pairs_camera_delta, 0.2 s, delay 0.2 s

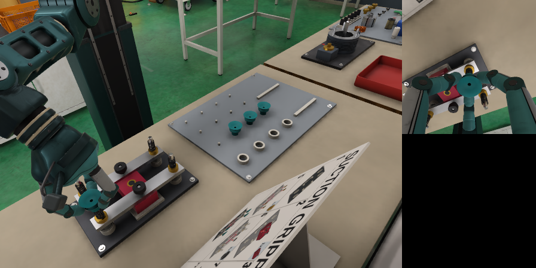R -199 118 466, 6 75 66, -97 -12 22, 30, tips 0 -23 152, 20 12 152, -20 12 152. Base. Camera 1350, -6 -75 -66

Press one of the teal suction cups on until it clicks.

position x=+0 y=-1 z=+0 grip=+9 thumb thumb_x=+0 thumb_y=-6 thumb_z=+0 index index_x=+5 index_y=+3 index_z=+0 middle middle_x=-5 middle_y=+3 middle_z=+0 | base forward=+0 left=+0 turn_left=+0.0
